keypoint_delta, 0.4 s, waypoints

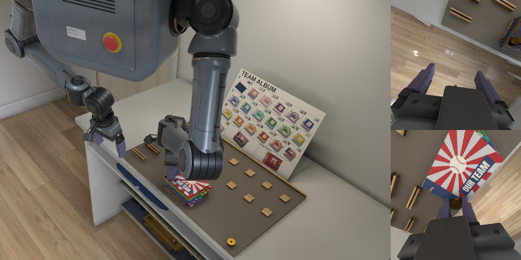R -4 983 1038, 0 100 0, -3 0 -100, 28. L -218 888 1048, 9 99 15, 83 0 -56, 94. Base. Camera 1053, 5 60 80, 100 -8 0

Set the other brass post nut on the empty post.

R499500500500500517499500481 L500500500 B500500500
